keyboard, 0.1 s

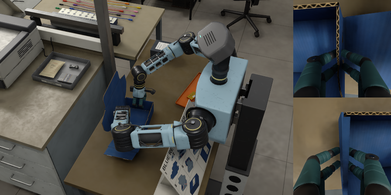R -94 1454 1328, -3 99 -10, -27 -10 -96, 6, tips 18 -10 127, 19 12 128, -19 12 128, -19 -10 128. L -164 1461 1101, -2 100 7, -32 6 -95, 0, tips 18 3 129, 19 -11 129, -19 -9 130, -19 5 127. Base. Camera 1491, -3 72 69, 100 4 0

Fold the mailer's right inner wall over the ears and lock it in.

R> s1 i2 l1 z8 thumb 0 -5 1 index 0 4 1 middle 0 4 1 ring 0 -5 1
